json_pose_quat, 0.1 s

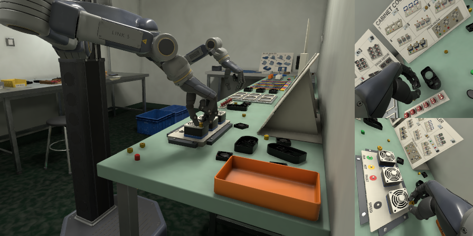R 509 -144 70, 0 0 -100, 75 66 0, 6, tips 14 36 123, 24 57 125, 6 58 125, -10 43 56, -22 41 51. L 452 407 99, 0 0 -100, -100 0 0, 23, tips 15 -28 124, 24 -66 126, 6 -66 126, -10 -40 66, -21 -39 59. Base. Camera 775 -791 267, -45 85 -26, 88 47 0
{"right": {"position": [0.509, -0.144, 0.070], "rotation": [0.002, 0.413, 0.911, -0.002], "gripper": 0.006, "thumb": [0.014, 0.036, 0.123], "index": [0.024, 0.057, 0.125], "middle": [0.006, 0.058, 0.125], "ring": [-0.010, 0.043, 0.056], "little": [-0.022, 0.041, 0.051]}, "left": {"position": [0.452, 0.407, 0.099], "rotation": [0.002, -0.706, 0.709, 0.000], "gripper": 0.023, "thumb": [0.015, -0.028, 0.124], "index": [0.024, -0.066, 0.126], "middle": [0.006, -0.066, 0.126], "ring": [-0.010, -0.040, 0.066], "little": [-0.021, -0.039, 0.059]}, "base": [0.000, 0.000, 0.000]}

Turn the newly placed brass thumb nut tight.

{"right": {"position": [0.508, -0.143, 0.070], "rotation": [0.001, 0.536, 0.844, -0.001], "gripper": 0.000, "thumb": [0.017, 0.047, 0.120], "index": [0.023, 0.051, 0.123], "middle": [0.006, 0.053, 0.122], "little": [-0.021, 0.041, 0.051]}, "left": {"rotation": [0.003, -0.706, 0.709, 0.000], "thumb": [0.016, -0.029, 0.124], "little": [-0.021, -0.039, 0.060]}}
